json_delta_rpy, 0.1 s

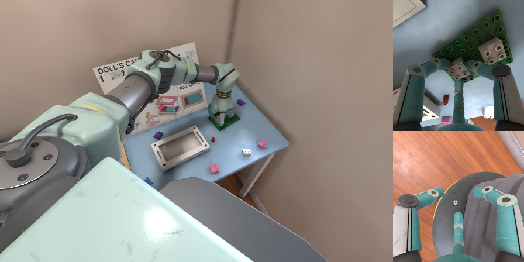R -93 -237 426, -54 12 -84, 23 97 -1, 60, tips 0 -38 147, 33 19 147, -33 19 147. L 596 261 805, -1 1 -100, 91 -41 -1, 37, tips 0 25 144, 24 -14 146, -24 -12 146. Base. Head 34 54. Camera 85 41 1459, 49 33 -81, 56 -83 0

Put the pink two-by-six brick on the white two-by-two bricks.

{"left": {"position": {"x": 0.2, "y": -0.1, "z": 6.6}, "rotation": {"roll": 0.0, "pitch": 0.0, "yaw": 0.3}, "grip": 0.28, "thumb": {"thumb_x": 0.0, "thumb_y": 5.3, "thumb_z": 0.1}, "index": {"index_x": 3.4, "index_y": -2.0, "index_z": 0.0}, "middle": {"middle_x": -3.5, "middle_y": -2.5, "middle_z": 0.0}}}
